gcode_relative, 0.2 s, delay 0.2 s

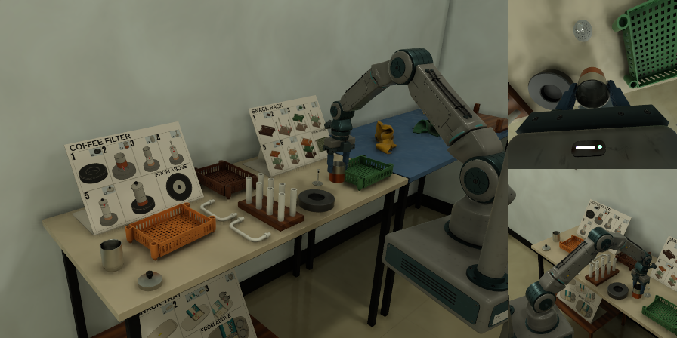R 661 -11 884, 0 0 -100, 0 -100 0, 57. Base. Camera -527 965 1494, 82 -43 -38, -46 -89 1

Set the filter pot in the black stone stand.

G91 G1 X-16.1 Y43.0 Z5.2 A0.0 B0.0 C0.0 S47.0
